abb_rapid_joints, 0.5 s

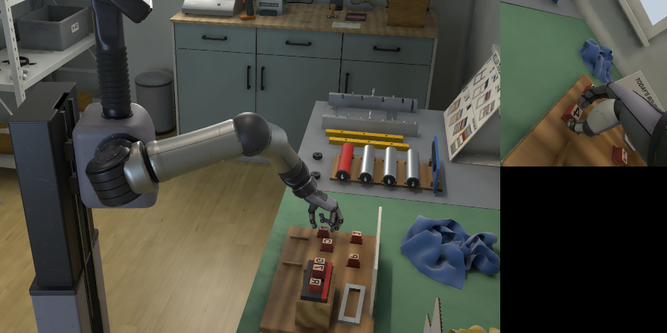R joints 108 -8 45 82 74 54 -68, 535 104 52, 0 1 -100, 98 -20 0, 33, tips 13 17 104, 20 62 105, 6 62 105, -8 34 55. Torso joints 767. Base. Camera 329 -1302 951, 1 89 -46, 100 -1 0
MoveAbsJ [108.4,-7.7,45.5,82.5,74.5,54.2,-67.7], vmax, fine, tool0;
g_MoveTo 33.0;
Set_thumb [13.2,16.8,104.4];
Set_index [20.0,62.5,105.0];
Set_middle [5.7,62.4,105.3];
Set_ring [-8.4,33.6,55.2];
Set_torso [766.8];
Set_base [0.0,0.0,0.0];

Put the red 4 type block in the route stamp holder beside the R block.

MoveAbsJ [107.5,-8.0,45.0,81.8,74.0,53.8,-67.5], vmax, fine, tool0;
g_MoveTo 19.5;
Set_thumb [13.0,23.3,104.0];
Set_index [19.9,55.3,105.0];
Set_middle [5.5,54.5,105.1];
Set_ring [-8.4,33.6,56.2];
